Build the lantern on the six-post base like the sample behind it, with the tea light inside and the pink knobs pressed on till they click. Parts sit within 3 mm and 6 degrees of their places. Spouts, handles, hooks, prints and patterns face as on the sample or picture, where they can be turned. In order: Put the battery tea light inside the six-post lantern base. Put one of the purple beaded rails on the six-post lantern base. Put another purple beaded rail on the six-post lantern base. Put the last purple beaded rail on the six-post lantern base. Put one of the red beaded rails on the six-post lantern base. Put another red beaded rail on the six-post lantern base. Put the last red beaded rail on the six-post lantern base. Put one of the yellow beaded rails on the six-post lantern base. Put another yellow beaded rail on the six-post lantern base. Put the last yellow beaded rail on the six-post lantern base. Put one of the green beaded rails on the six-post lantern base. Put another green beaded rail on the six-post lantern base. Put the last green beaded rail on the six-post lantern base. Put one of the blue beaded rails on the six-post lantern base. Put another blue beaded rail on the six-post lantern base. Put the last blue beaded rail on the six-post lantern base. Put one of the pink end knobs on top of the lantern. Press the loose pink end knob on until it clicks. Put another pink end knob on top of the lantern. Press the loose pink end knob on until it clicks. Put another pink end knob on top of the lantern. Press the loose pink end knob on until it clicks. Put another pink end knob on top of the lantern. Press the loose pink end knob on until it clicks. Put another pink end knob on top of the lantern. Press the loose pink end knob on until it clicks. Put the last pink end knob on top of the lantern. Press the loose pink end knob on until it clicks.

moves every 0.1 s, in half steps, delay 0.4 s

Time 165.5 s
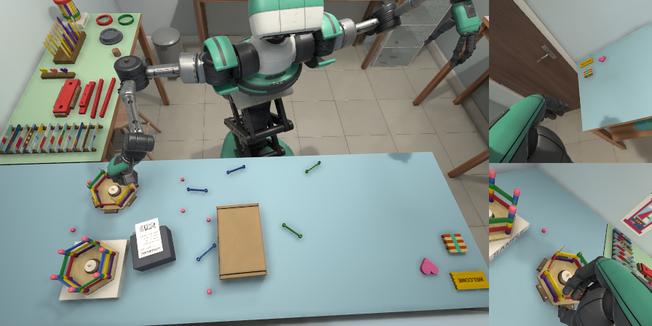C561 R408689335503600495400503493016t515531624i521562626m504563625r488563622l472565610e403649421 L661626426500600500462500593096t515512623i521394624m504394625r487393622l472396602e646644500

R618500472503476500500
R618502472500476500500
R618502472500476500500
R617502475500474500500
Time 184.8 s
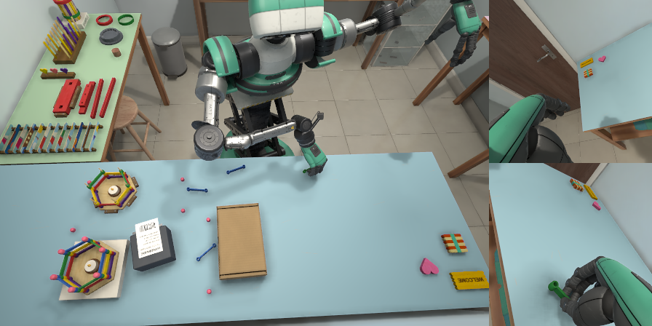C561 R571715366500600500569500428000t518544623i523558624m505554624r488551619l472565610e474661357 L662626426500600500462500593096t515512623i521394624m504394625r487393622l472396602e646644500

R401474441500508500500e400484542
R402474442500508500500e405482549
R397478446500508500500e410486557
R397482449500508500500e414484562
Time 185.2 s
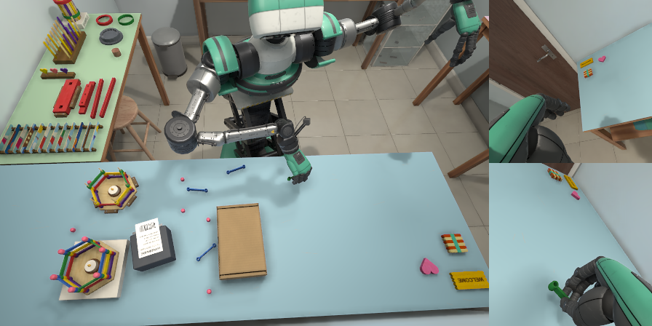C561 R552708353501600500564499423000t518544623i523558624m505554624r488551619l472565610e454655360 L661626426500600500462500593096t515512623i521394624m504394625r487393622l472396602e646643500

R395482450500508500500
R395482453500508500500
R391482455501508502500
R391484458500508503500
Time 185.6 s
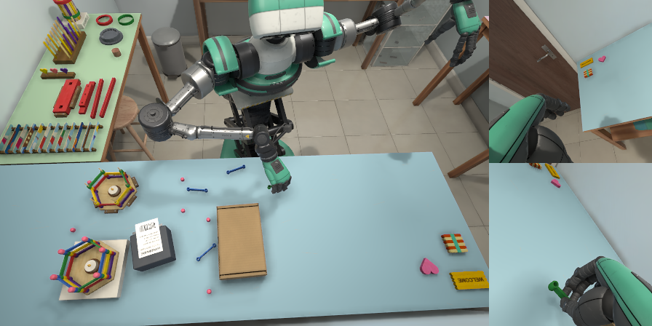C561 R532703342501600499560499420000t518544623i523558624m505554624r488551619l472565610e434652370 L661626426500600500462500593096t515512623i521394624m504394625r487393622l472396602e646644500

R390484461498508501500
R390486463500508500500
R388486467500508500500
R387486470500508500500
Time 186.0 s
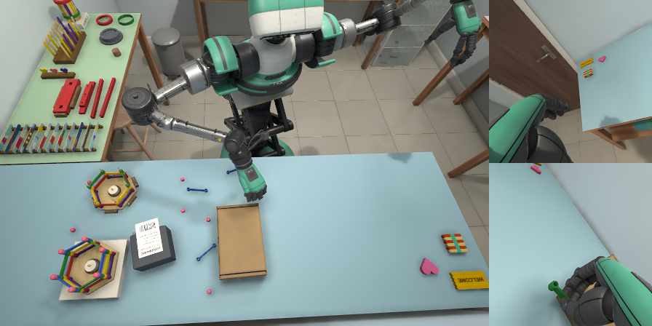C561 R511699332501600499556499417000t518544623i523558624m505554624r488551619l472565610e419650384 L661626426500600500462500593096t515512623i521394624m504394625r487393622l472396602e646644500

R386486471498508501500
R385488474500508500500e479502557
R384490480500508500500
R386490481500508500500
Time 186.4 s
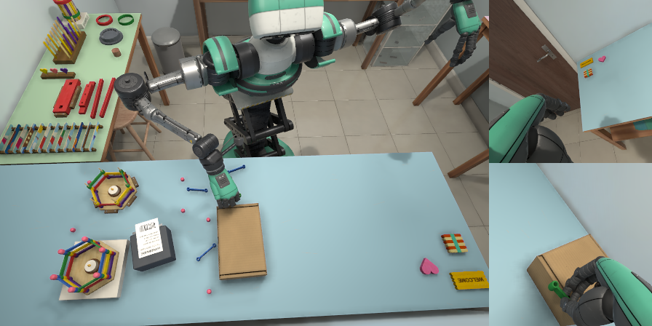C561 R488697325501600499551499414000t518544623i523558624m505554624r488551619l472565610e410649398 L661626426500600500462500593096t515512623i521394624m504394625r487393622l472396602e646644500

R383490485498508501500
R383490488500508500500
R383490491500508500500
R382492494501508502500e495508531
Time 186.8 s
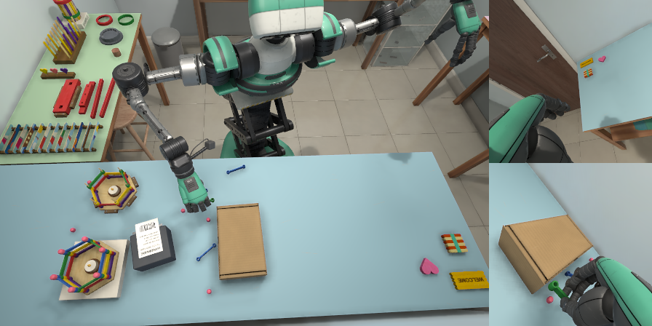C561 R465694320501600498546498411000t518544623i523558624m505554624r488551619l472565610e405648411 L661626426500600500462500593096t515512623i521394624m504394625r487393622l472396602e646644500

R383492498498508501500
R384494500500508500500
R382496504500508500500
R383496505500508500500
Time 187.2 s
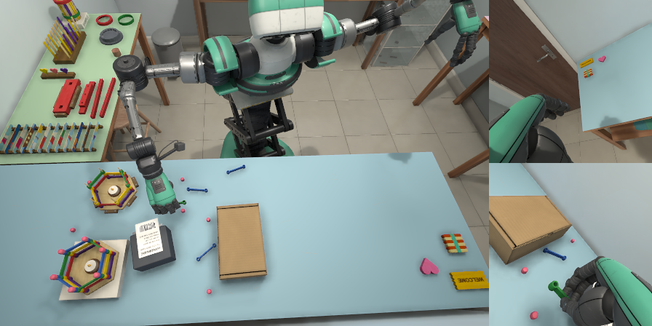C561 R442692318501600498541498409000t518544623i523558624m505554624r488551619l472565610e404648419 L661626426500600500462500593096t515512623i521394624m504394625r487393622l472396602e646644500

R382496511498508501500
R383498515498508501500e500510510
R384500520498508501500e500512503
R389504521501508502500
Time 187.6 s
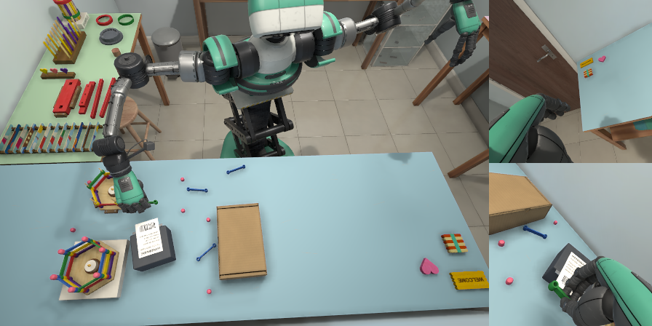C561 R418691318501600498536497407000t518544623i523558624m505554624r488551619l472565610e403649424 L661626426500600500462500593096t515512623i521394624m504394625r487393622l472396602e646643500

R399508521501506502500
R415512519500506500500
R442518515
R467518509
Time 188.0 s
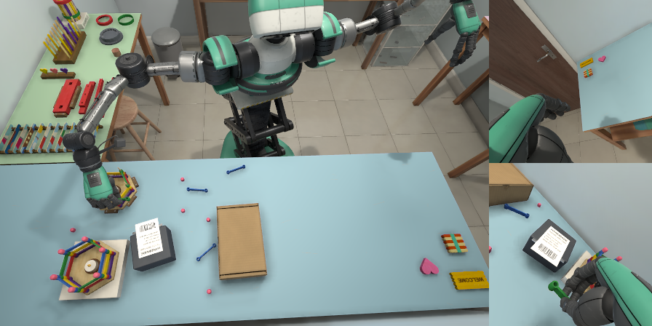C561 R394691322501600497531497405000t518544623i523558624m505554624r488551619l472565610e403651426 L661626426500600500462500593096t515512623i521394624m504394625r487393622l472396602e646643500

R485512503
R496504501500502503500
R500500500
hold
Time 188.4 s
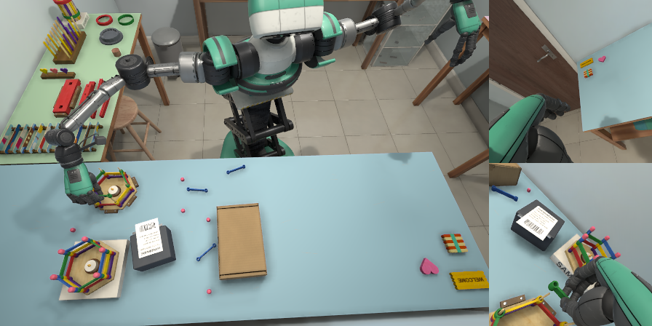C561 R379694325501600497528497404000t518544623i523558624m505554624r488551619l472565610e403651425 L661626426500600500462500593096t515512623i521394624m504394625r487393622l472396602e646643500

hold
R500504500498496497500
R499508498495494494500
R499510498
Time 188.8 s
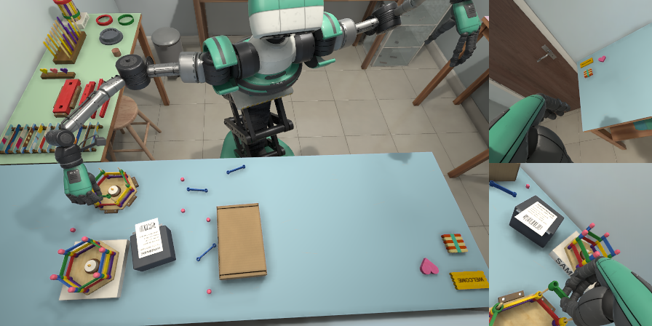C561 R378695325500600497527497404000t518544623i523558624m505554624r488551619l472565610e403651425 L661626426500600500462500593096t515512623i521394624m504394625r487393622l472396602e646643500

R500510500
R500512500
R500514500
R500522500
R500532500
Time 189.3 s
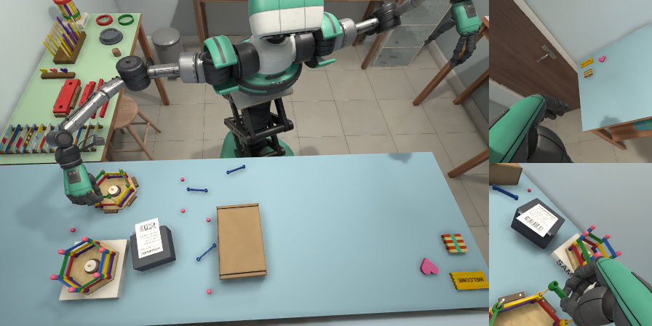C561 R378697325503600495529494405000t518544623i523558624m505554624r488551619l472565610e403652424 L661626426500600500462500593096t515512623i521394624m504394625r487393622l472396602e646643500

R501538502
R500534500
R500524500
R500514500
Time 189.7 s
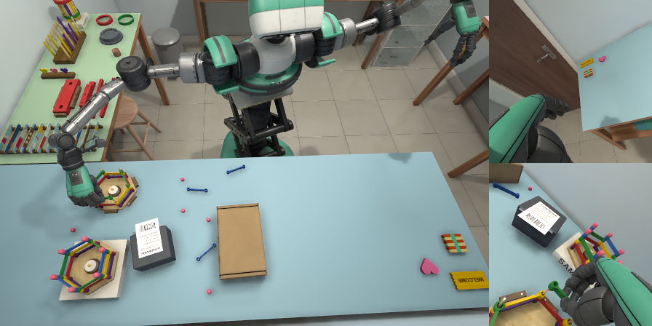C561 R378700325503600495529494405000t518544623i523558624m505554624r488551619l472565610e403653424 L661626426500600500462500593096t515512623i521394624m504394625r487393622l472396602e646643500

hold
hold
hold
Rt499511496i500495499m500496498r500501501
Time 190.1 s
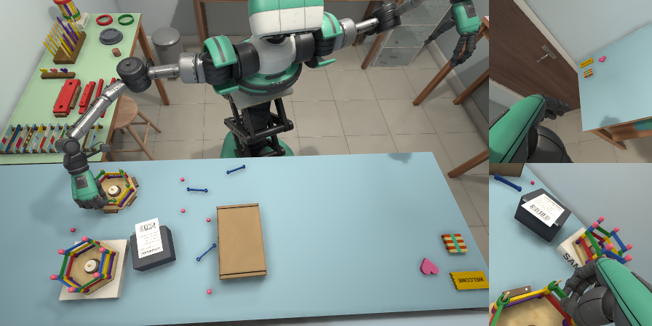C561 R378707325503600495529494405000t518544623i523558624m505554624r488551619l472565610e403654424 L661626426500600500462500593096t515512623i521394624m504394625r487393622l472396602e646643500

Rt500499500i500499500m500499500r500499500
R500500497i500501500m500501500r500501500l500501500
R502496496t500499500i500502500m500502500r500502500l500502500
R502480496t499499500i500503500m500503500r500503500l500503500
R502460499t500498500i500503500m500503500r500503500l500504500
R503444500t500497499m500503500r500503500l500502500
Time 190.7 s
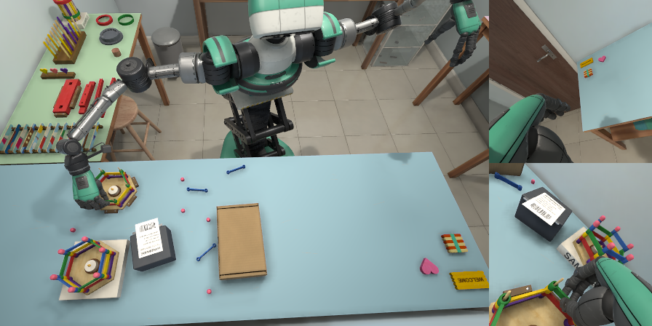C561 R378707325503600495529494405000t518543623i523559624m505555624r488552619l472565610e403654424 L661626426500600500462500593096t515512623i521394624m504394625r487393622l472396602e646643500

R510442500t499494500m500503500r500506501l500499500
R540454501500496500500t498493501i499501501m499503501r500507502l501497500
R572468500500494500500t497494501i499500501m499503501r500506502
R600480499500492500500t498496501i499499501r500504501e499500530
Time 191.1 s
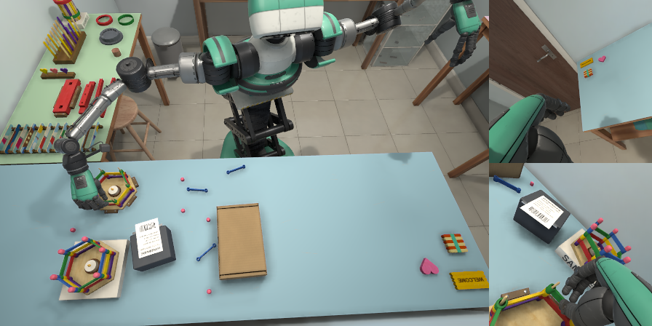C561 R378704324503600495529494405004t518540623i523562624m505557624r488554619l472568610e403653424 L661626426500600500462500593096t515512623i521394624m504394625r487393622l472396602e646643500

R614486502502490499500i499499500l500499499e500504524
R620488502502490499500i499500500m500501500
R619490501503490500500t499499500
R620490500500490500500
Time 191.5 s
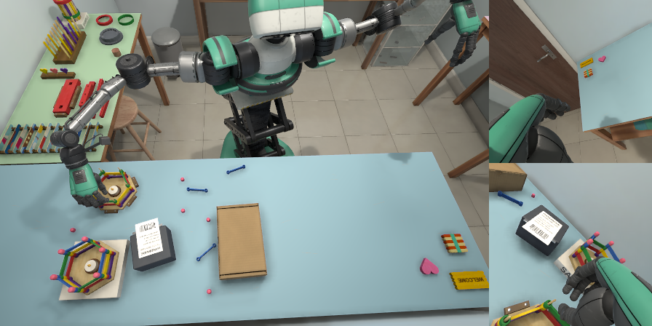C561 R386694324503600495531494405014t517533624i522563625m505561625r488561621l472567610e403651427 L661626426500600500462500593096t515512623i521394624m504394625r487393622l472396602e646643500

R620494502502490499500
R620494502502490499500
R619494501502490499500e499496478
R620496500500490500500e501500470
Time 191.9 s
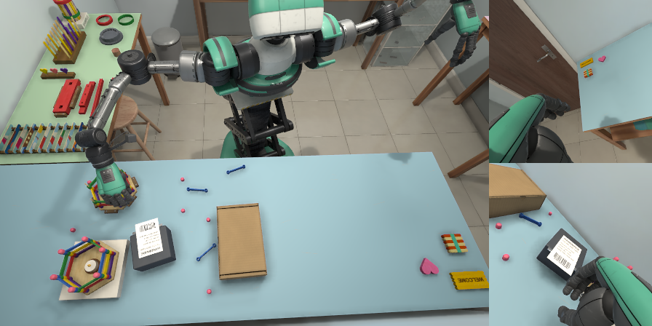C561 R409692325502600496537495407016t515531624i521563625m504562625r488563621l472566609e403651431 L661626426500600500462500593096t515512623i521394624m504394625r487393622l472396602e646644499

R619496501500490500500
R620500502501490502500
R619496501500490500500
R619496501502490499500
